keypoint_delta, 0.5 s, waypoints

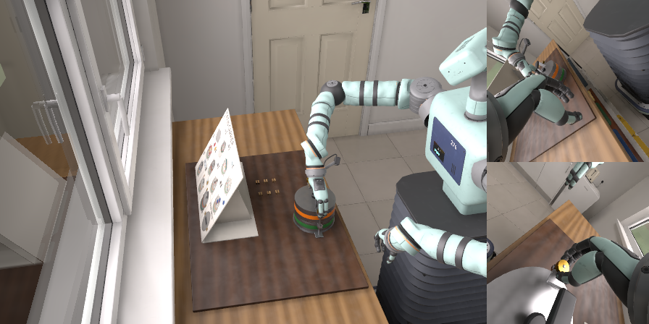R 205 1027 1076, 0 100 1, 5 1 -100, 19, tips 12 24 104, 20 56 105, 5 55 105. L 352 989 853, 0 100 0, 23 0 -97, 30, tips 13 -18 105, 20 -60 105, 5 -61 105. Base. Camera 1954, -3 61 80, 100 4 0

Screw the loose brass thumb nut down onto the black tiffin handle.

R500500501524500472481499523t502505499i499497499m500497499 L500500500499500504501500496t500500500i500500500 B500500500
